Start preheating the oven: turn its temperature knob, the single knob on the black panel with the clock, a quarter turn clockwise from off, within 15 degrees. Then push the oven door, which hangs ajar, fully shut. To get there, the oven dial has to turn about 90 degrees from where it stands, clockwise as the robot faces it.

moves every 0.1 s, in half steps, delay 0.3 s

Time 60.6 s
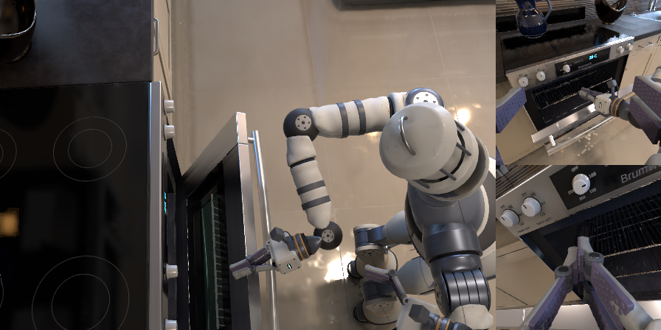C564 R505827340410529467481542589000e540792421 L558763310414529541544503590120e626799248

R576550505530476483500e500488496
R574552506530476483500
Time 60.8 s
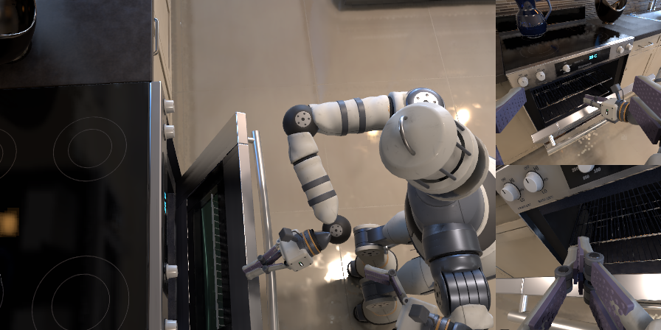C564 R513831341415537463476535591000e540791423 L558763310414529541544503590120e626799248

R572558507531474481500
R570562506531474481500
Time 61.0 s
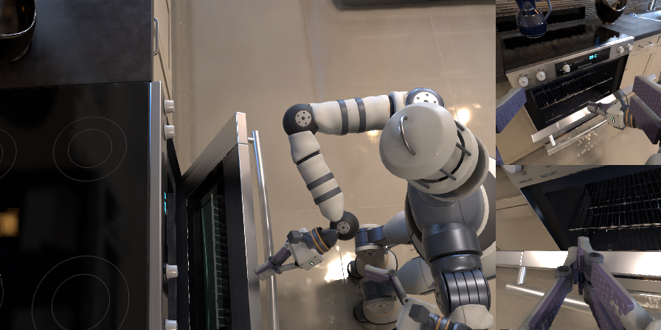C564 R520836341420545460470527591000e540790424 L558763310414529541544503590120e626799248

R563568506529474481500
R554572506529476481500
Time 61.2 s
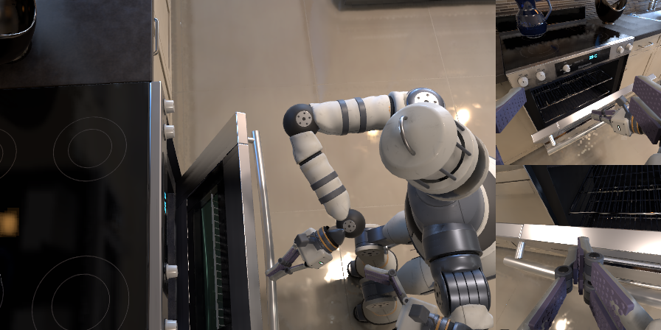C564 R527841342426553459464520591000e540789423 L558763310414529541544503590120e626799248

R538574504528476484500
R522576502526478485500
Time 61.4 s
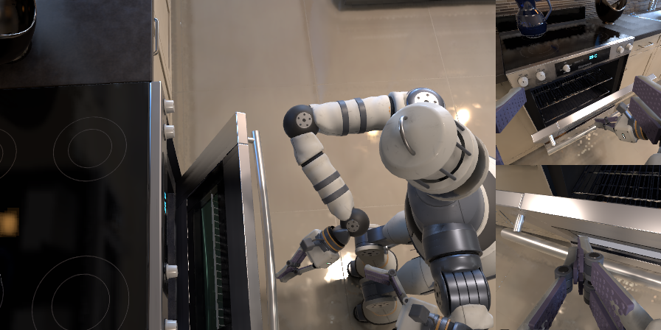C564 R534847343433562459457514589000e540789422 L558763310414529541544503590120e626799248

R502578499523480486500
R486576497519484488500
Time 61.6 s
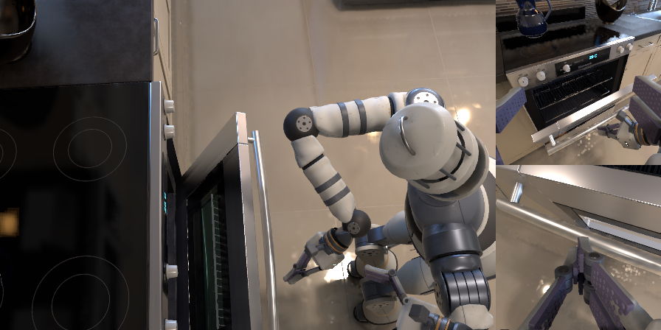C564 R539854343440569460451508587000e540791421 L558763310414529541544503590120e626799248

R477568497
R476550495
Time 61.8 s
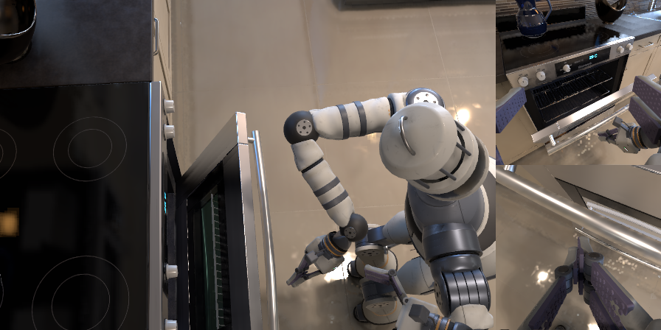C564 R541862343446575462445503583000e541792420 L558763310414529541544503590120e626799248

R484528498
R493510499
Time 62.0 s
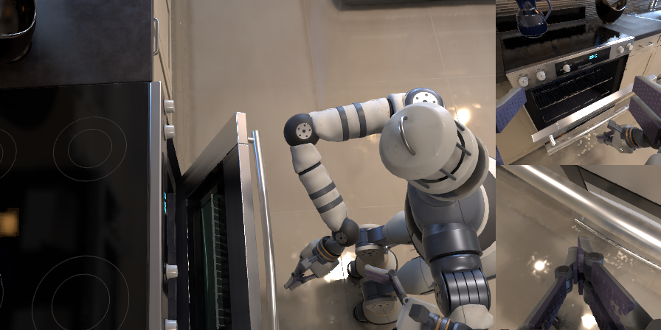C564 R539869343451579464441500581000e541794419 L558763310414529541544503590120e626799248

hold
hold
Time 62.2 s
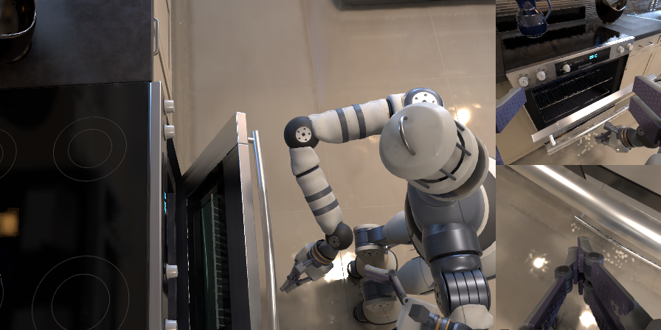C564 R537874342452580464440500580000e541797419 L558763310414529541544503590120e626799248

hold
R488492498
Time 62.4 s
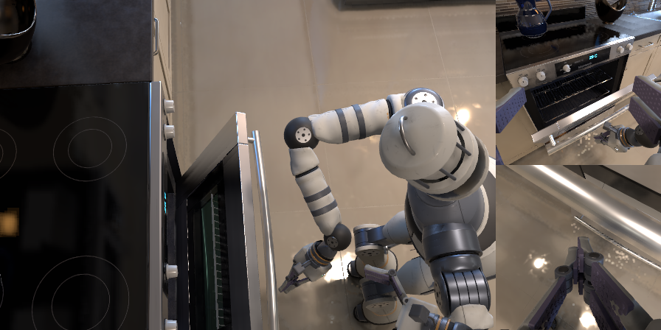C564 R536874342452580464440500580000e541798419 L558763310414529541544503590120e626799248

R475484497
R466478497
R464476497500502500500
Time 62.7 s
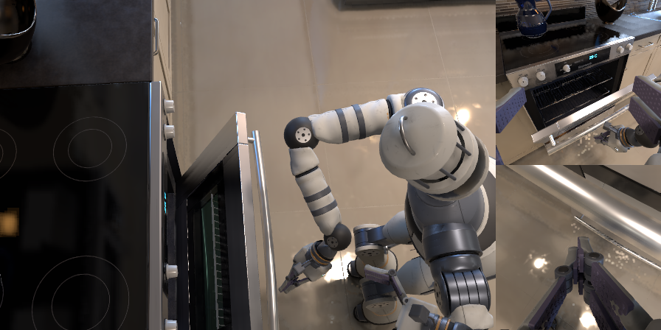C564 R536874342452580464440500580000e541798419 L558763310414529541544503590120e626799248

R458474498500504500500e497472503
R445468497499506503500
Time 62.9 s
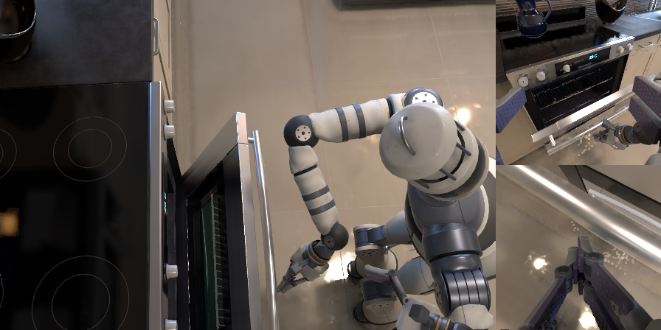C564 R533872342452580464440500580000e541796420 L558763310414529541544503590120e626799248

R436466496499506503500
R429464497498508505500
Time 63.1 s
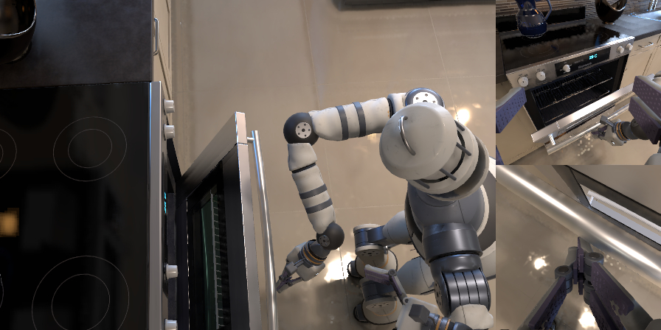C564 R531871342452580464441500580000e541795420 L558763310414529541544503590120e626799248

R427466496498508505500
R427466496498508505500
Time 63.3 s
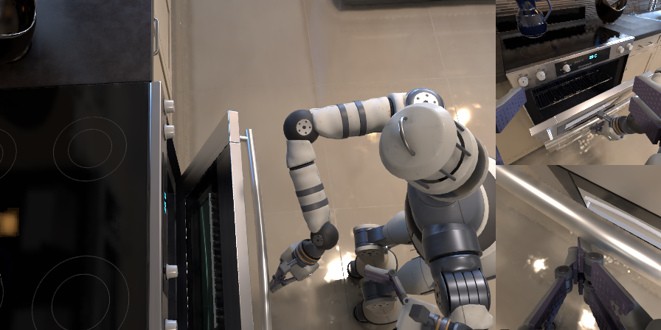C564 R526868341451580465442500581000e540792420 L558763310414529541544503590120e626799248

R428468497497508503500
R428470497497508503500
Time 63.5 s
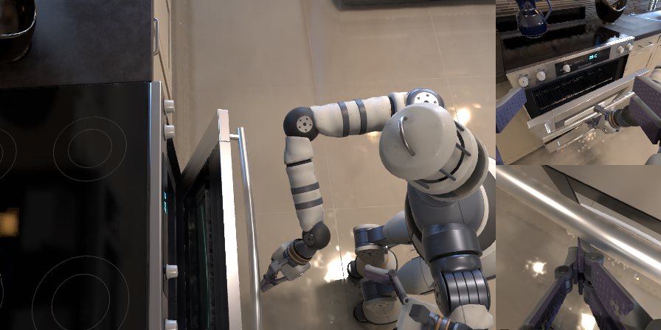C564 R519864341449579465444500583000e540790421 L558763310414529541544503590120e626799248

R425472496498508505500
R427474496498506505500
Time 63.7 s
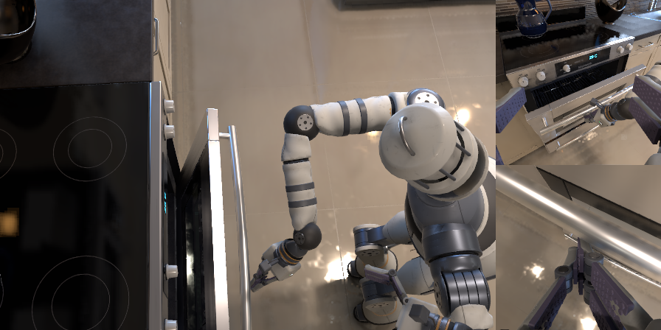C564 R512861340448578466446500584000e540788421 L558763310414529541544503590120e626799248

R429478495498506505500
R429480497497506503500
